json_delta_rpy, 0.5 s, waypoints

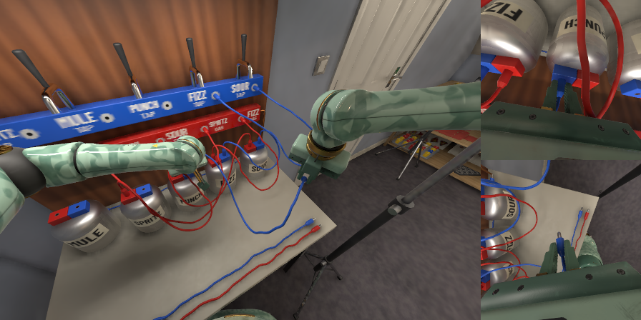R 415 -182 279, 18 -5 -98, -57 -82 -6, 14. L 537 182 191, 54 28 -79, -46 89 -1, 14. Base. Camera 136 -1 615, 72 -1 -69, -2 -100 0

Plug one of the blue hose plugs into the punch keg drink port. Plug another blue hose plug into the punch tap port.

{"right": {"position": {"x": 0.4, "y": -0.4, "z": -0.3}, "rotation": {"roll": 0.1, "pitch": -0.3, "yaw": -0.1}, "grip": 0.00}, "left": {"position": {"x": 0.5, "y": 0.0, "z": 1.5}, "rotation": {"roll": -0.3, "pitch": 0.1, "yaw": 0.0}, "grip": 0.25}, "base": {"forward": -0.1, "left": 0.1, "turn_left": 0.0}}
